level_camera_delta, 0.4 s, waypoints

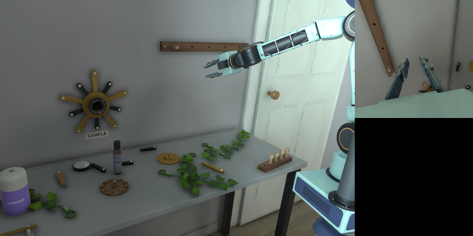R 162 192 1287, -47 36 81, 28 93 -25, 34. Base. Camera 635, 2 32 95, 100 -5 0

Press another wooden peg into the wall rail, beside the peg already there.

R615593460459501476500 B500500500
